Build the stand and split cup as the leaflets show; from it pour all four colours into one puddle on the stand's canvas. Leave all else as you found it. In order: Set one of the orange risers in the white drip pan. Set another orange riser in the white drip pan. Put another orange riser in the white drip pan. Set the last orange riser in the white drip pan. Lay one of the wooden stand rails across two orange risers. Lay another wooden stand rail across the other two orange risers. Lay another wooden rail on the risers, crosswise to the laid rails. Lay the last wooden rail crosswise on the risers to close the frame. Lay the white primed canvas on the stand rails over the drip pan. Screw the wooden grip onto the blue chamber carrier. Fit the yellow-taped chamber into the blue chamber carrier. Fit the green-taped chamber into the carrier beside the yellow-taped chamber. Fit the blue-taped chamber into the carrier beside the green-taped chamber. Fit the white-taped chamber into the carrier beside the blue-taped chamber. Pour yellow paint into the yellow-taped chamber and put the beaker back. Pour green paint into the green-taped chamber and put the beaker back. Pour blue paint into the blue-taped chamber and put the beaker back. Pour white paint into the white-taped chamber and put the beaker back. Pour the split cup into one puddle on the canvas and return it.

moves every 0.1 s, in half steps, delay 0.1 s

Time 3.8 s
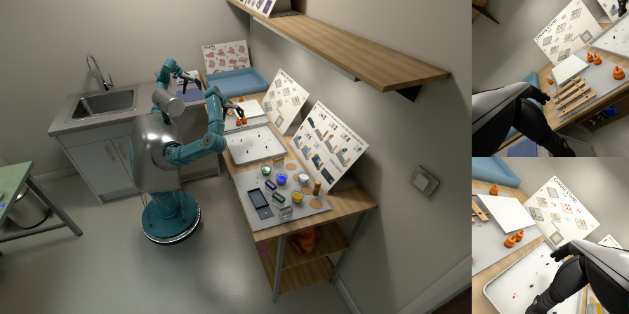C542 R482691551500600500590500543096t515488623i521606624m504606625e462677475 L413680629500600500410500457096t515512623i521394624m504394625e356672668

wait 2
R500502500 L500502500
Re498496498 Le498496502
hold
R500500500e497490495 L500500500e491492502
Re497490493 Le491490502
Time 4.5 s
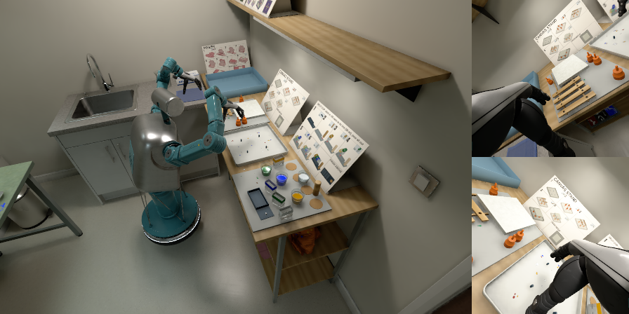C542 R482692551500600500590500543096t515488623i521606624m504606625e462676475 L413681629500600500410500457096t515512623i521394624m504394625e355672669

Re495486493 Le489488504
Re495486493 Le489488504
Re495484493 Le487486503
Re495482493 Le487484503
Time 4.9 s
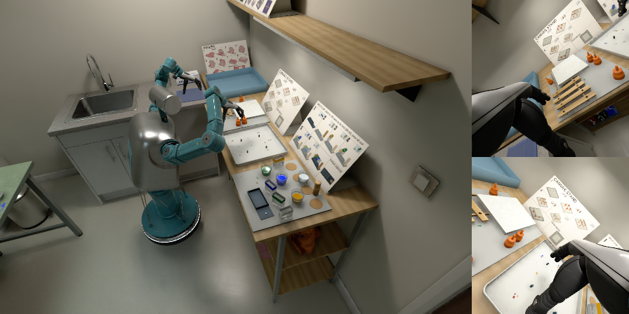C542 R482692551500600500590500543096t515488623i521606624m504606625e461672473 L413681629500600500410500457096t515512623i521394624m504394625e353669669

R500502500e494480491 L500502500e485482503
Re494478491 Le483480503
Re494478491 Le483480503
Re492476490 Le483478503
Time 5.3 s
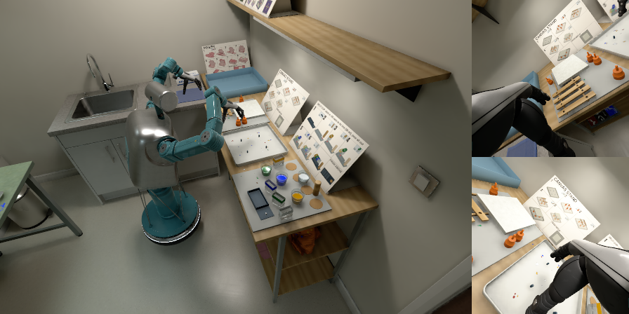C542 R482692551500600500590500543096t515488623i521606624m504606625e460668471 L413681629500600500410500457096t515512623i521394624m504394625e350665670

Re492474490 Le483476503
Re491472492 Le483474503
Re491472492 Le481474502
Re491472492 Le484474501
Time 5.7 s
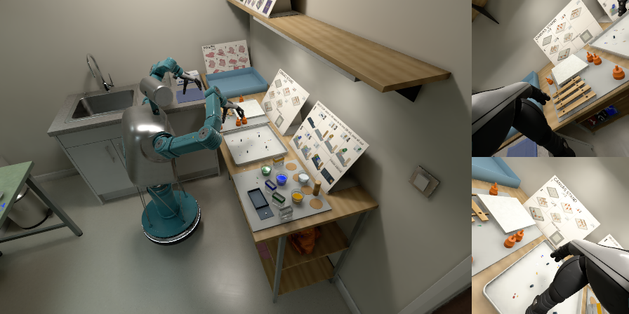C542 R482692551500600500590500543096t515488623i521606624m504606625e458662469 L413681629500600500410500457096t515512623i521394624m504394625e346659670

Re491472494 Le485474501
Re493472494 Le485474501
Re493472494 Le485472501
Re493470494 Le486470499
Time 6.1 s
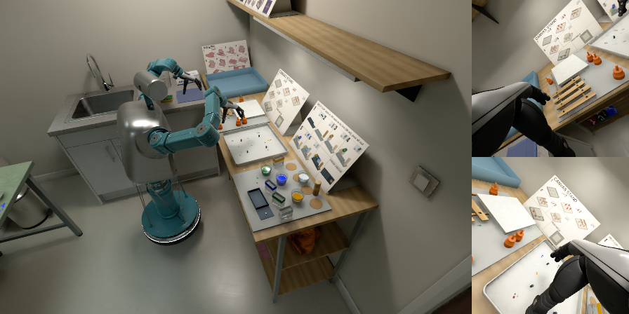C542 R482692551500600500590500543096t515488623i521606624m504606625e456656468 L413681629500600500410500457096t515512623i521394624m504394625e343654670

Re491470494 Le486470499
Re493472496 Le488472500
Re493472496 Le488472500
Re492472498 Le490472500
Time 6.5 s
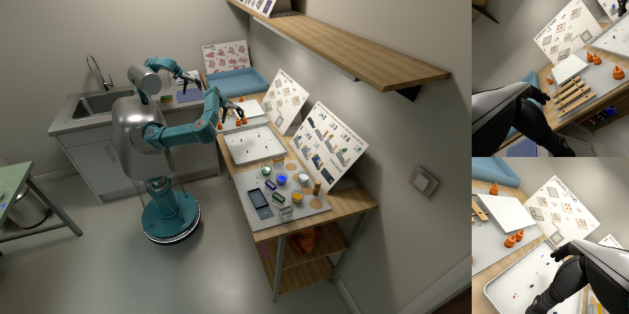C542 R482692551500600500590500543096t515488623i521606624m504606625e455650467 L413681629500600500410500457096t515512623i521394624m504394625e341648670

Re494470499 Le490472498
Re494474499 Le492472498
R500498500e494472499 Le492472498
Re494472501 Le492472498
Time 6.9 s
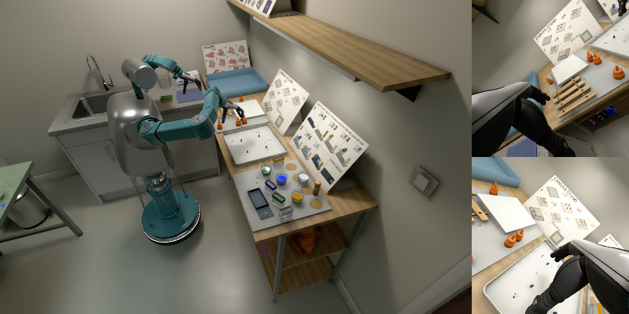C542 R482692551500600500590500543096t515488623i521606624m504606625e453644467 L413681629500600500410500457096t515512623i521394624m504394625e339642670

Re496474501 Le494474499
Re496474501 Le494474499
Re496474501 L500498500e494472499
Re496474501 Le494472499
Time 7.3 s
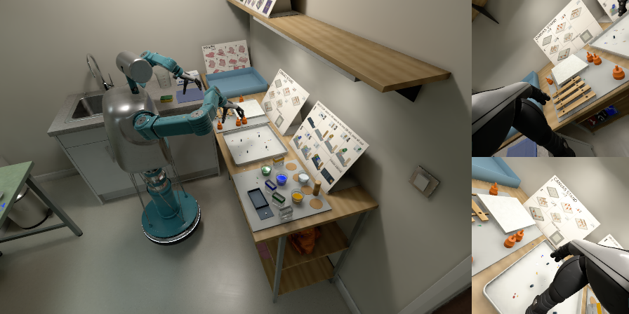C542 R482692551500600500590500543096t515488623i521606624m504606625e452639467 L413681629500600500410500457096t515512623i521394624m504394625e338636670

Re496476501 Le496476499
Re496482501 Le498482500
Re498486502 Le498484500
R500498500e498486502 Le498486500
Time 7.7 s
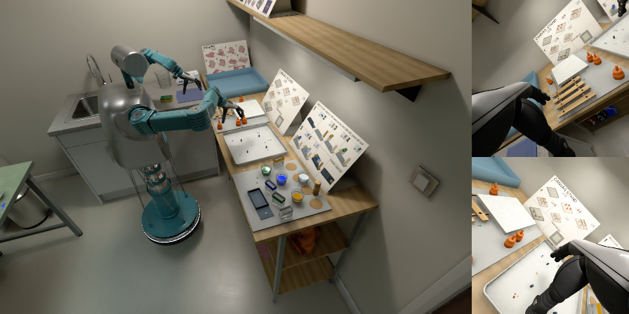C542 R482692551500600500590500543096t515488623i521606624m504606625e452635468 L413681629500600500410500457096t515512623i521394624m504394625e337632669

Re498488502 L500498500
hold
Re498494500 L500498500e498492500
R500498500e498492500 Le498490500
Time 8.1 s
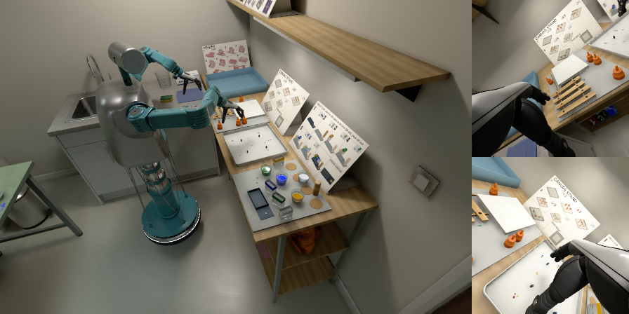C542 R482692551500600500590500543096t515488623i521606624m504606625e451633468 L413681629500600500410500457096t515512623i521394624m504394625e337630669

L500496500
hold
hold
hold
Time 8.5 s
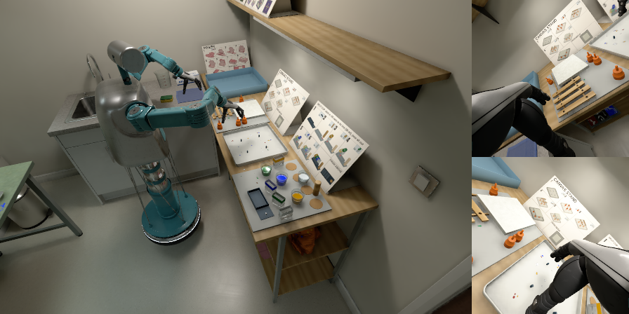C542 R482692551500600500590500543096t515488623i521606624m504606625e451632468 L413681629500600500410500457096t515512623i521394624m504394625e337629669

hold
hold
B502498499
B507490494
B514479488
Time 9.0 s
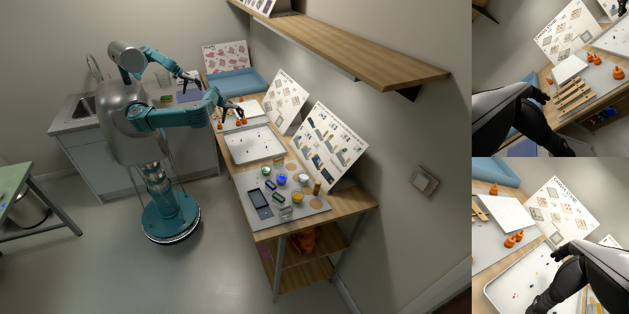C542 R482691551500600500590500543096t515488623i521606624m504606625e452632466 L414680629500600500410500457096t515512623i521394624m504394625e340629668

B522467481
B528458476
B531452473
B533450472
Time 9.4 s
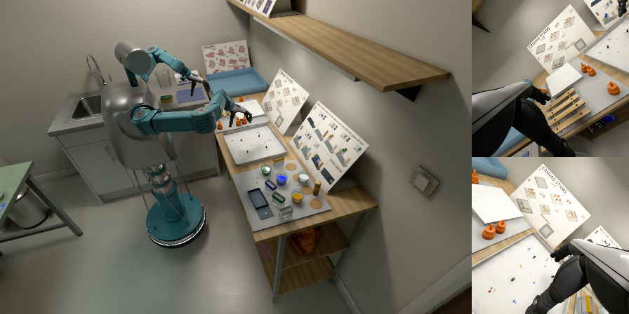C542 R499691532500600500593500537096t515488623i521606624m504606625e465632448 L435680615500600500407500463096t515512623i521394624m504394625e366629657

B533451472
B530454473
B526460477
B520470483
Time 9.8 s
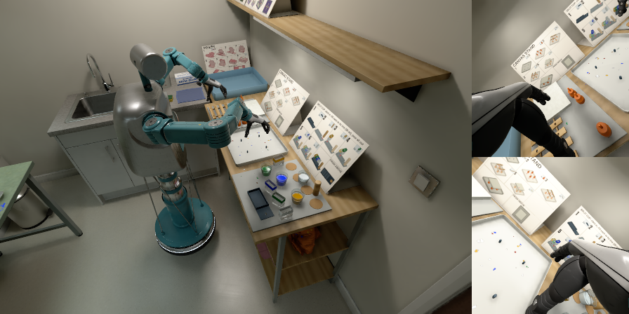C542 R520692506500600500596500530096t515488623i521606624m504606625e478632426 L463681593500600500404500470096t515512623i521394624m504394625e396629642

B513481489
hold
hold
hold
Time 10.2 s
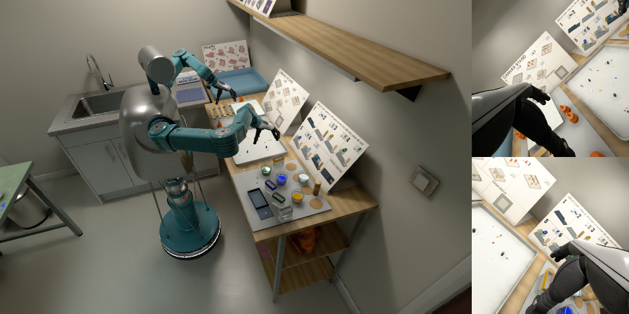C542 R526692496500600500596500527096t515488623i521606624m504606625e481632420 L472680585500600500404500473096t515512623i521394624m504394625e404629638

hold
hold
hold
hold
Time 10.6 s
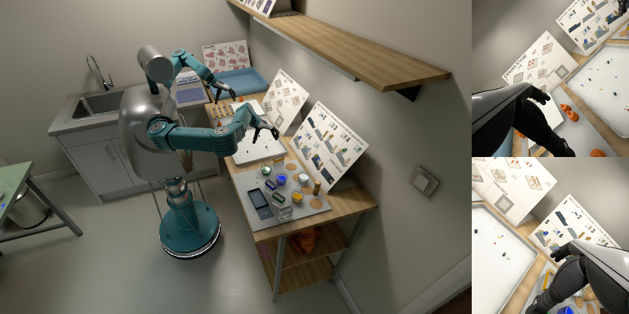C542 R526692497500600500596500527096t515488623i521606624m504606625e481632420 L471680586500600500404500473096t515512623i521394624m504394625e403629638

hold
hold
R492500480500496498500 L498506500500508500500t500498501i500502501m500503500
R480498459503492495500 L494512499500516500500t500492501i500508501m500508500
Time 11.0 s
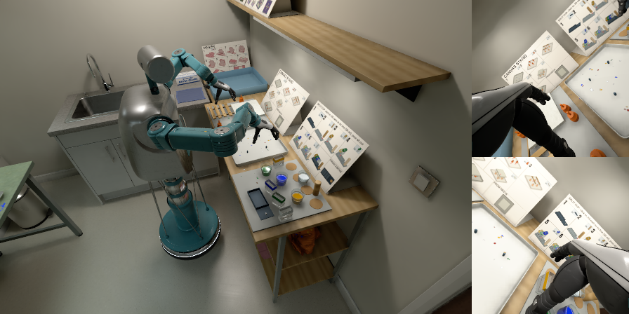C542 R525691497500600500596500527096t515488623i521606624m504606625e480633419 L471680586500600500404500474096t515512623i521394624m504394625e403629638

R467498432504486493500 L488518498500524500500t500489501i500511501m500512500
R460496414504482491500 L486522497500530500500t500488500i500513500m500512500
R455498401506480489500 L484528499500536500500t500488500i500511500m500512500
R452496396506478489500 L484528499500538500500t500488500i500511500m500512500
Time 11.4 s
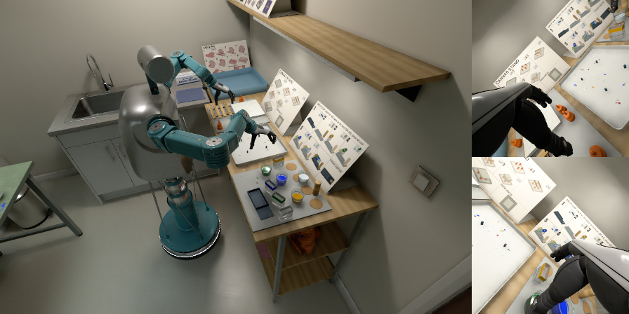C542 R519691482506600503593493537096t515488623i521606624m504606625e467637399 L469685585500600500400500492077t515499624i521408625m504407625e397634641

R452496396506478489500 L484530497500540500500t500486500i500512500m500512500
R454496399506478489500 L484528497500540500500t500493500i500506500m500508500
R458498408504482491500 L484530499500538500500t500488499i500507499m500503499
R465498421504484493500 L484530499500538500500t499500500i500502500m500502500
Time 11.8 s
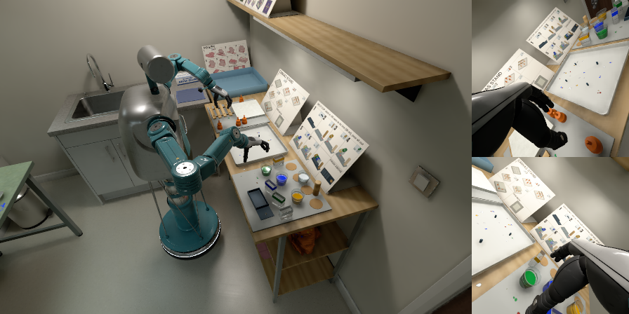C542 R509690461514599510585483551096t515488623i521606624m504606625e440645381 L466691585500600500402500520052t515486624i521420625m504420625e390638642

R475500442503488495500 L486530499500540500500t500497500i500503500m500504500
R485500462501492496500 L486528499500540500500t501486498i500511499m500507499
R491500482 L486530499500538500500t500499500i500502500m500501500
L484530499500538500500t500492499i500505499m500503500
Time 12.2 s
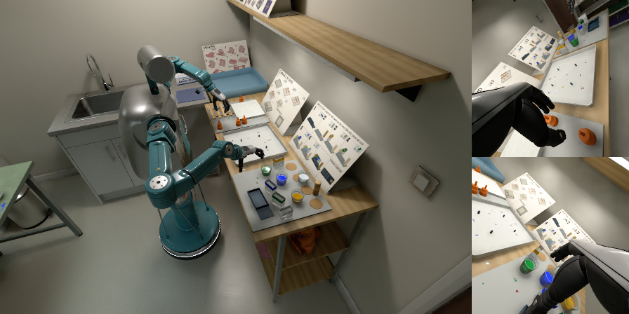C542 R504690451517598512580479557096t515488623i521606624m504606625e427648378 L463697584500600500412500547036t516477624i521428625m504425625e386641643

L484530499500540500500t499507501i500495501m500499501e496502501
L484528497500540500500
L488524498500534500500t500506501
L488522498500530500500
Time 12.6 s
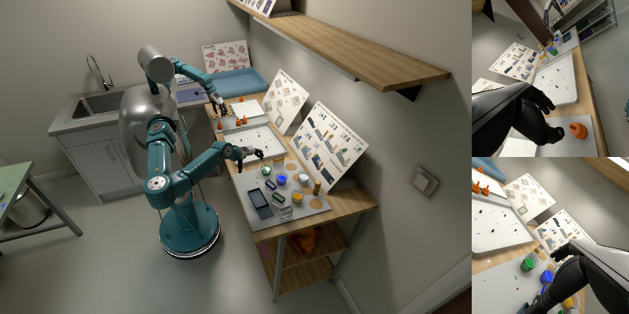C542 R504690450517598512580479557096t515488623i521606624m504606625e427649378 L459703584500600500428500569042t515481624i521424626m504424625e386642643

L492516498500522500500
L494510499500514500500
hold
hold
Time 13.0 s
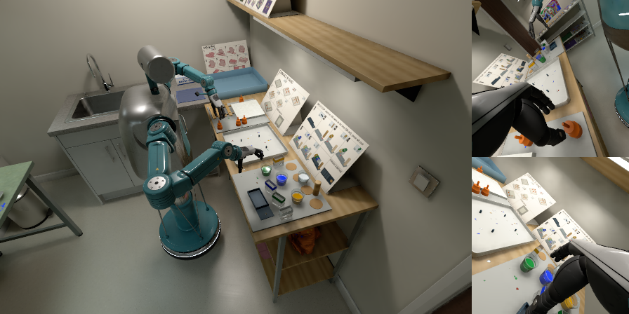C542 R504690450517598512580479557096t515488623i521606624m504606625e427649378 L458706584500600500438500578044t515483625i521424626m504424625e387643643

hold
hold
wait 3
L500516500t500497500i500502500m500501500
L498530500t501489498i500507499m500503499
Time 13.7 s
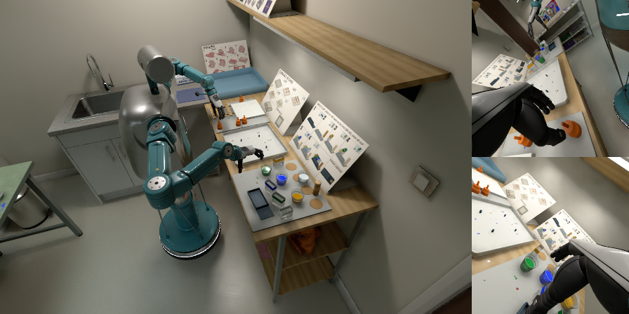C542 R504690450517598512580479557096t515488623i521606624m504606625e428649378 L458707584500600500438500578043t515482625i521424626m504424625e387643643

L498540502t500497500i500503500m500502500
L500542500t500493499i500505499m500503500
L500542500t499503500i500499500
L500538500t500502500m500501500
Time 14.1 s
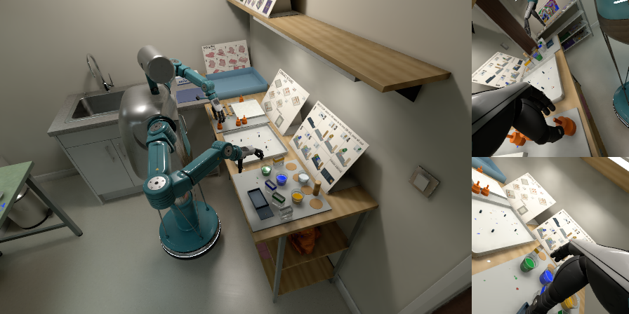C542 R504690450517598512580479557096t515488623i521606624m504606625e428649378 L458715584500600500438500578032t515475624i521429625m504427625e389645643

L500532500
L500524500
L500512500
hold
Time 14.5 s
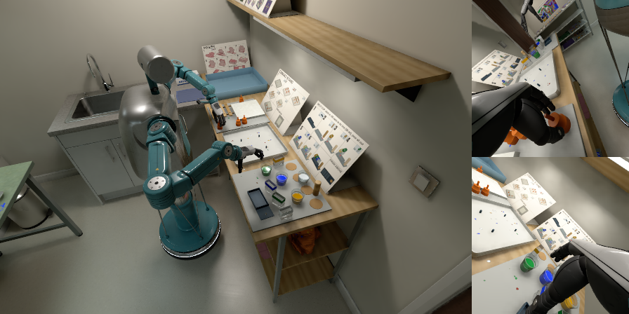C542 R504690450517598512580479557096t515488623i521606624m504606625e428649378 L458720584500600500438500578036t515478624i521428625m504428625e390647643

hold
Lt500498500i500502500m500503500
Lt500496500i500504500m500505500
Li500504500
Lt500497500i500504500m500505500
Lt500497500i500504500m500505500
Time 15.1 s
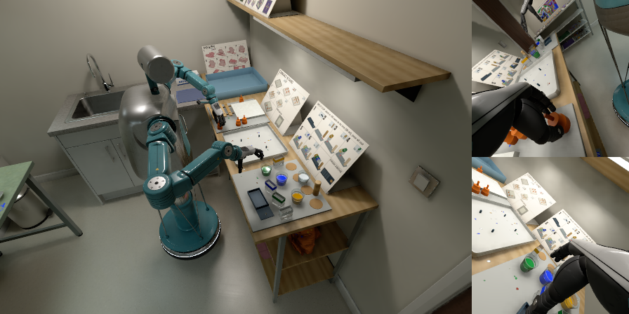C542 R504690450517598512580479557096t515488623i521606624m504606625e428649378 L458720584500600500438500578028t515475624i521431625m504432625e390647643

Lt500497500i500504500m500505500
Lt500497500i500504500m500505500
Lt500502500i500505500m499500500
Lt500496499i500502499m500501499
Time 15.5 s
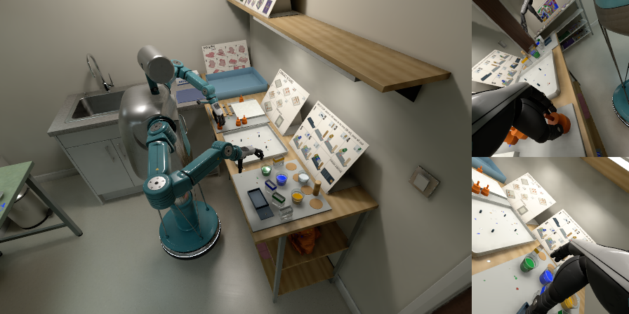C542 R504690450517598512580479557096t515488623i521606624m504606625e428649378 L458720584500600500438500578023t516474624i521435625m504437626e390647643

Lt501487497i500506498m500504498
Lt502479494i499509496m501506497
Lt501485496i499508497m500505498
Lt501486496i499509497m500506498
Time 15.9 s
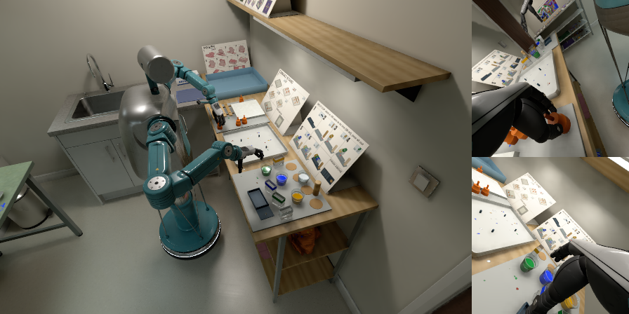C542 R504690450517598512580479557096t515488623i521606624m504606625e428649378 L458720584500600500438500578020t516472624i521436625m504437625e390647643

hold
Lt501485496
Li500510497
Lt501484496
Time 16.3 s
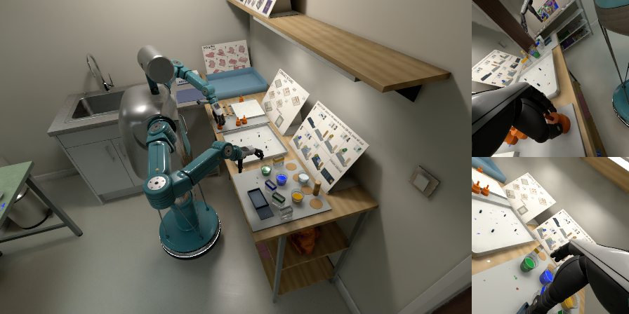C542 R504690450517598512580479557096t515488623i521606624m504606625e428649378 L458720584500600500438500578020t516472624i521436625m504437625e390647643

hold
L500488500t501483495i499511497m501506498
L500468500m501507498
L500440500
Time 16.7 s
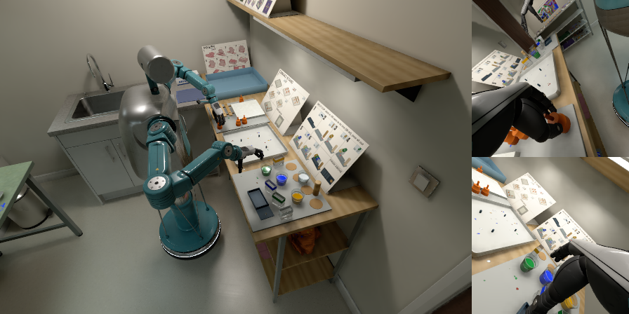C542 R504690450517598512580479557096t515488623i521606624m504606625e428649378 L458717584500600500438500578020t516472624i521436625m504437625e389646643

L500416498e485472501
L517418487m500507497
L541442468500496500500t501481494i500512496
L567468451500492502500t501480494i500513496m500508497
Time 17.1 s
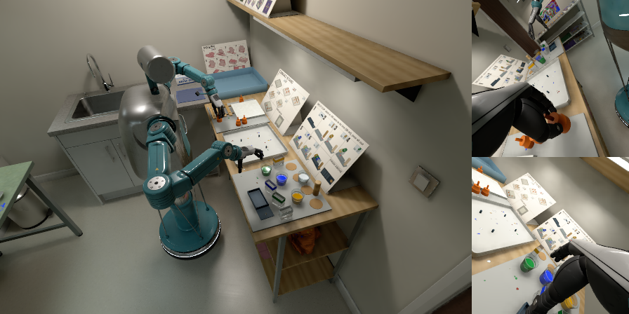C542 R504690450517598512580479557096t515488623i521606624m504606625e427649378 L461702581500600500437500578020t516472624i521436625m504437625e391641642

L584488438500490500500
L590498429500490500500
L593500427500490500500t501480493
L595500428500488498500e608486443
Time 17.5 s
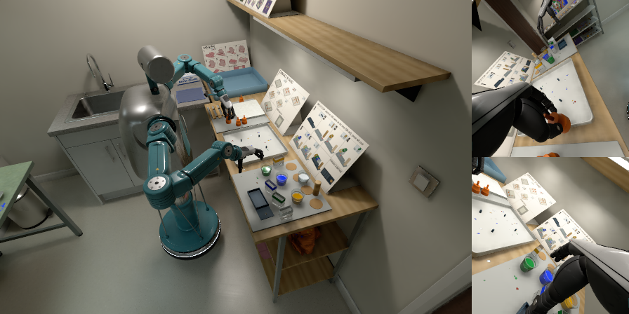C542 R504690450517598512580479557096t515488623i521606624m504606625e428649378 L479701567499600500432499573019t516472624i522437625m503437625e414637635

L594500430500488498500e599490437
L592500429500490498500e592490429
L592500429498490498500
L594500430498488498500
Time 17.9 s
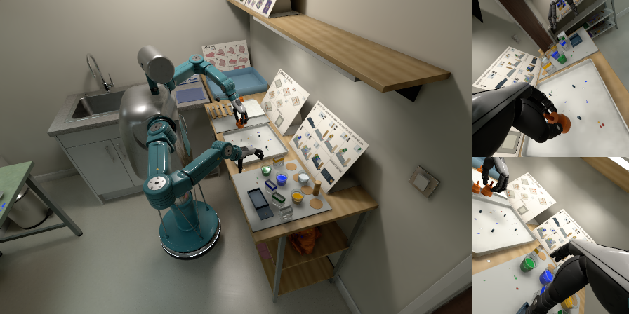C542 R504690450517598512580479557096t515488623i521606624m504606625e428648378 L498701552499600500426499568019t516471624i522436625m503437625e434635620

L594502430500488498500
L594504430500490498500
L594506432500490498500
L584514438500492498500e551524402
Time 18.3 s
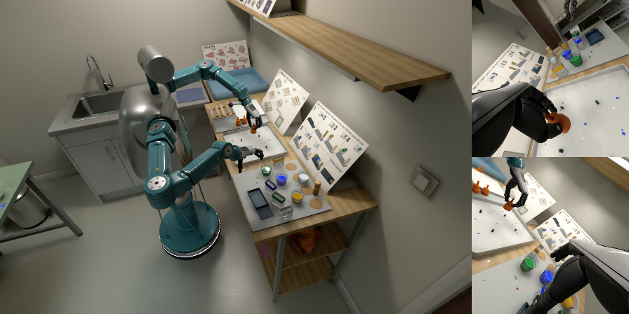C542 R504690450517598512580479557096t515488623i521606624m504606625e428649378 L518701537499600500421499562019t516471624i522436625m503437625e448639601

L572524446e537528410
L558528459500498498500
L540524474
L523514488
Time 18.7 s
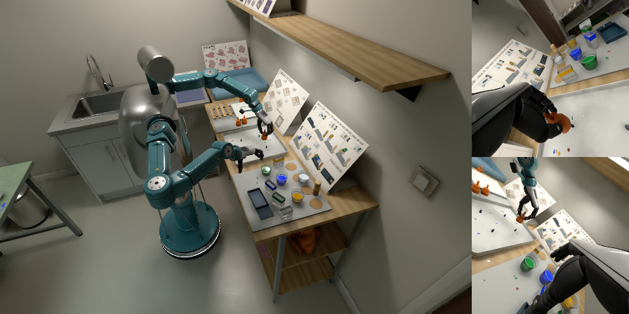C542 R504690450517598512580479557096t515488623i521606624m504606625e428648378 L530706528499600500420499560019t516471624i522436625m503437625e454645585

R500500500 L509506496
hold
hold
hold
hold
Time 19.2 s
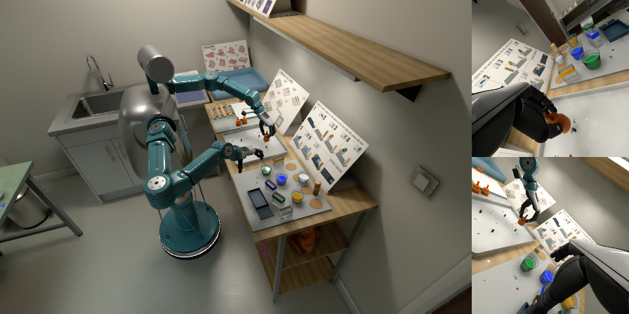C542 R504690450517598512580479557096t515488623i521606624m504606625e428648378 L531707527500600500420500560019t516471624i522436625m503437625e455646583

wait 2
L500518502500500498500
L500536502
L500542502500500498500
L500536500
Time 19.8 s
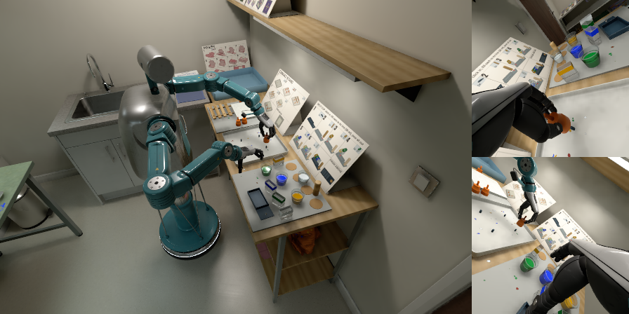C542 R504690450517598512580479557096t515488623i521606624m504606625e427648378 L531711528501600501420500560019t516471624i522436625m503437625e455649584

L498528500500500498500
L498522500t501480494m501509496
L500520500
L502520500
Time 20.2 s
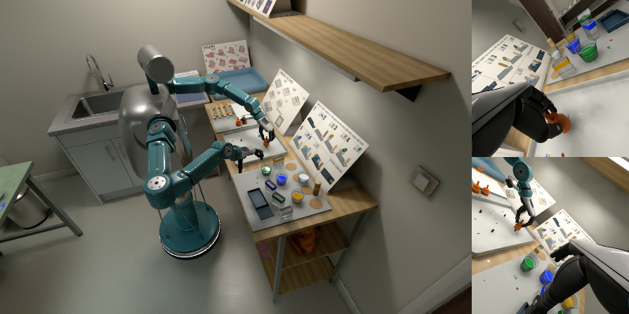C542 R504690450517598512580479557096t515488623i521606624m504606625e427648378 L531717528502600501420501560019t516471624i522436625m504437625e454652583

L500520500
L500520500
hold
L500504500
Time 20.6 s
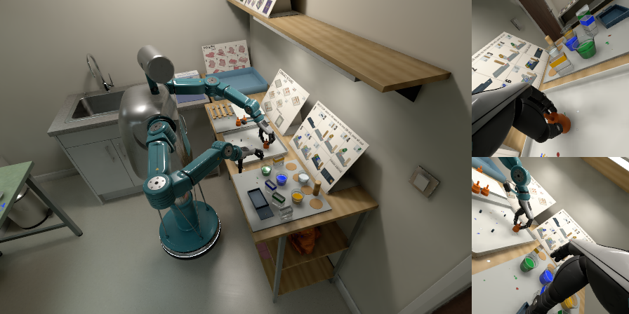C542 R504690450517598512580479557096t515488623i521606624m504606625e428648378 L531721528502600501420501560019t516472624i522437625m504438625e454655582

hold
hold
Lt501490497i499506498m500504498
L500502500t500499500i500501500m500501500
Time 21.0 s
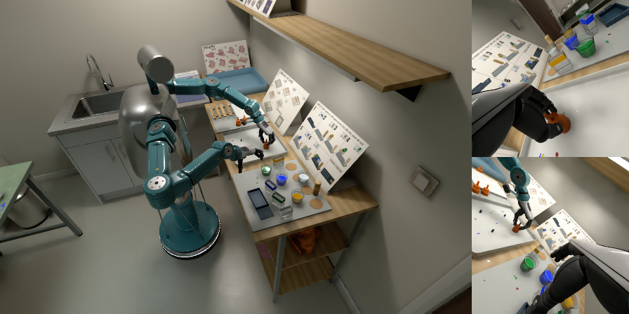C542 R504690450517598512580479557096t515488623i521606624m504606625e428648378 L531721528502600501420501560020t516472624i522436625m504437625e454655582

Lt500501500i500499500m500499500
Lt500501500i500498500m500498500
Lt500501500i500498500m500498500
Lt500502500i500497500m500497500
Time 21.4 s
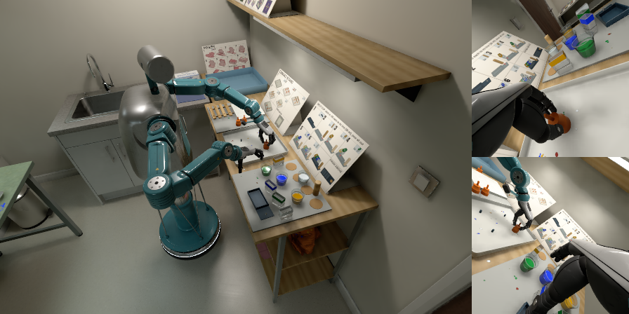C542 R504690450517598512580479557096t515488623i521606624m504606625e428648378 L531721528502600501420501560024t516474624i522434625m504435625e454655582

Lt500507500i500493500m500491500
Lt500506500
L500498500t500501500i500499500m501498500
L500480500t500503500i500496500m501496500
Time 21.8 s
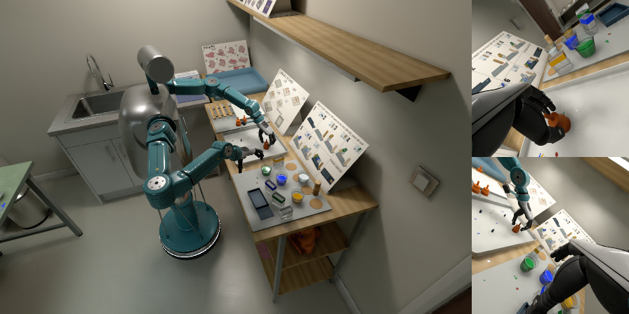C542 R504690450517598512580479557096t515488623i521606624m504606625e428648378 L531721528502600501420501560036t516479624i522428625m504427625e454655582

L500458502t500503500i499496500m500496500e502468509
L496438509e500452520
L489432522500498500500m500498500
L477448552i500499500
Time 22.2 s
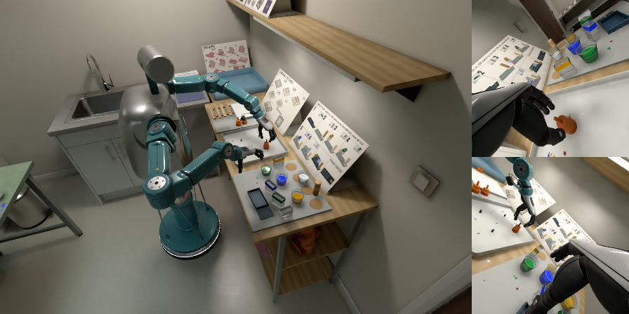C542 R504690450517598512580479557096t515488623i521606624m504606625e427648378 L530710530502600501420501560043t515482624i521424625m504424625e454647587

L464474585500496502500
L454492603500494502500
L452498606500494502500e450480596
Re500508502 L452498604500494502500
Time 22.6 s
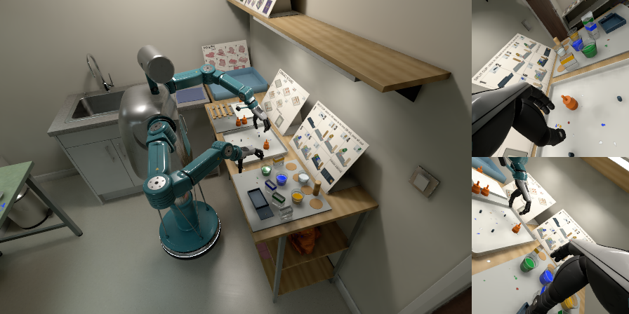C542 R504690450517598512580479557096t515488623i521606624m504606625e427648378 L521707549502600501418501557043t515482624i521424625m504424625e446642606

L452498604500494502500
L452500606500494502500
L451498608500494502500
L452498606500494502500e429498565
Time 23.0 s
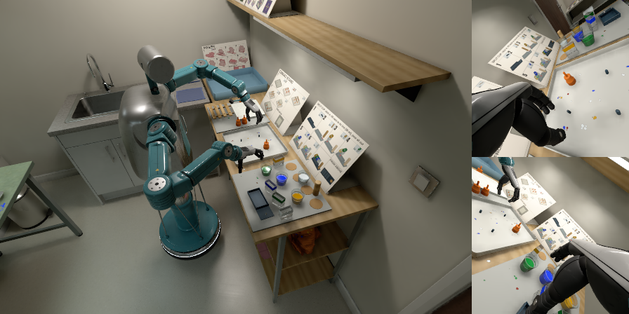C542 R504690450517598512580479557096t515488623i521606624m504606625e427649378 L511706571501600500415501553043t515482624i521424625m504424625e432641623

L452498602500494502500e431498555
L458498594e435500546
L465498583502496502500e444502535
L473500560e458502524
